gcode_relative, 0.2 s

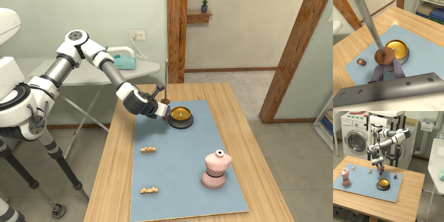R 668 244 125, 39 64 -66, 87 -49 4, 25. Base. Camera 728 -407 680, -6 75 -65, 100 7 -2

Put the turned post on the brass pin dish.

G91 G1 X3.3 Y17.3 Z3.5 A4.9 B-0.7 C-1.3 S0.0
